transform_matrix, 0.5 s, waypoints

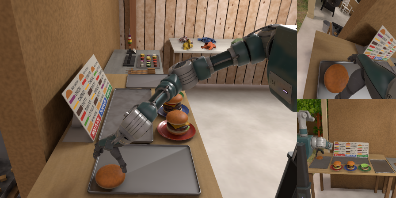R 639 32 73, 1 -1 -100, 83 -55 1, 96, tips 15 -19 119, 21 113 120, 4 113 121, -12 113 118, -27 109 99. Base. Camera 505 677 639, 0 -90 -43, -100 -1 2
matrix: 0.551 0.835 0.010 0.639 0.835 -0.551 -0.009 0.032 -0.001 0.014 -1.000 0.073; gripper: 0.096; thumb: 0.015 -0.019 0.119; index: 0.021 0.113 0.120; middle: 0.004 0.113 0.121; ring: -0.012 0.113 0.118; little: -0.027 0.109 0.099
base: 0.000 0.000 0.000

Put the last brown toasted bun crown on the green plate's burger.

matrix: 0.595 0.804 0.011 0.641 0.804 -0.595 -0.009 0.038 -0.001 0.015 -1.000 0.042; little: -0.028 0.111 0.097
